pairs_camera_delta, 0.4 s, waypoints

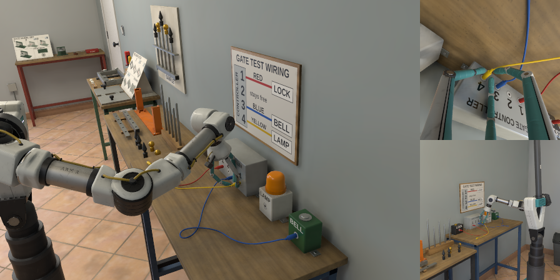R 87 157 1330, 35 75 56, -55 -32 77, 21, tips 0 -19 199, 14 9 199, -11 10 198. Base. Camera 720, -7 -92 -39

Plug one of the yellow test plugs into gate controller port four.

position x=-13 y=-9 z=-3 rotation rx=+0.0 ry=-0.1 rz=+0.0 grip=+13 thumb thumb_x=+0 thumb_y=+0 thumb_z=+0 index index_x=+9 index_y=+1 index_z=+2 middle middle_x=-14 middle_y=-1 middle_z=+2 | base forward=+0 left=+0 turn_left=+0.0
